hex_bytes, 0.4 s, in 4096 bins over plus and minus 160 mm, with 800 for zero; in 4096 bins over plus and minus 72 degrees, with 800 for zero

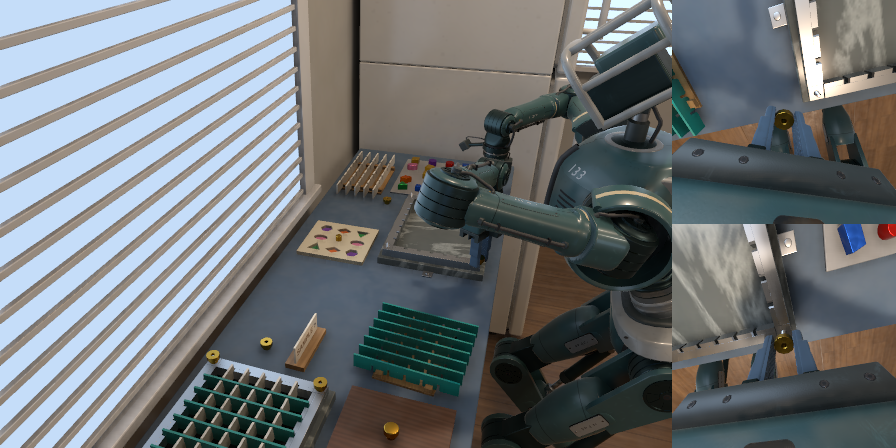R 409 724 1372, 0 100 0, 33 0 94, 24. L 311 715 1056, 0 100 0, 71 0 70, 23. Base. Camera 799, -1 51 86, 100 1 0

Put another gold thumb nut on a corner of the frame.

800800800800800800E738C69368028047FE440E74800800800
